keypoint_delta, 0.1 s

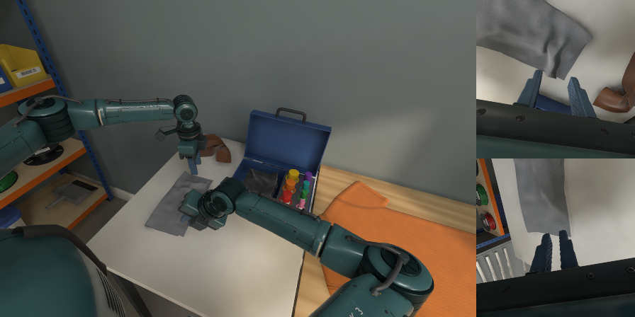R -112 543 379, -53 81 26, 81 57 -10, 13. L -114 513 568, 8 100 -1, 9 0 100, 40. Base. Camera 605, 3 64 77, 100 -5 0

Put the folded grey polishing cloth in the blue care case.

R497489504508507496510504498 L499488502501500500499500500 B500500500
